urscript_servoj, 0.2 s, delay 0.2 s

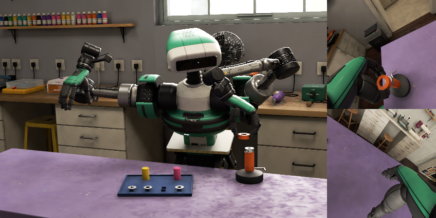R joints 130 87 -72 119 84 -100 45, 444 -365 1061, 0 0 -100, 96 -29 0, 96, tips 15 -12 123, 21 106 124, 4 106 125, -13 107 122, -28 104 102. L joints 153 36 -126 96 104 -114 143, 512 274 984, 1 -1 -100, 19 -98 1, 33, tips 15 -21 124, 24 -69 125, 6 -70 126, -10 -43 56, -22 -42 51. Torso joints 127. Base. Camera 2161 484 1401, -94 -28 -19, -28 96 -3
servoj([2.2680, 1.5175, -1.2568, 2.0801, 1.4688, -1.7536, 0.7884]) # right
rq_move(0) # right
set_thumb([0.015, -0.012, 0.123]) # right
set_index([0.021, 0.106, 0.124]) # right
set_middle([0.004, 0.106, 0.125]) # right
set_ring([-0.013, 0.107, 0.122]) # right
set_little([-0.028, 0.104, 0.102]) # right
servoj([2.6718, 0.6361, -2.1947, 1.6706, 1.8112, -1.9935, 2.4922]) # left
rq_move(168) # left
set_thumb([0.015, -0.021, 0.124]) # left
set_index([0.024, -0.069, 0.125]) # left
set_middle([0.006, -0.070, 0.126]) # left
set_ring([-0.010, -0.043, 0.056]) # left
set_little([-0.022, -0.042, 0.051]) # left
set_torso([0.127])
set_base([0.000, 0.000, 0.0000])

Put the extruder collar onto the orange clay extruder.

servoj([2.2695, 1.5170, -1.2555, 2.0807, 1.4690, -1.7560, 0.7889]) # right
servoj([2.6519, 0.6918, -2.2208, 1.7208, 1.7830, -1.9760, 2.5307]) # left
rq_move(208) # left
set_thumb([0.016, -0.036, 0.121]) # left
set_index([0.023, -0.062, 0.124]) # left
set_middle([0.006, -0.062, 0.123]) # left
set_ring([-0.010, -0.042, 0.056]) # left
set_little([-0.021, -0.041, 0.051]) # left
set_base([0.000, 0.000, -0.0002])
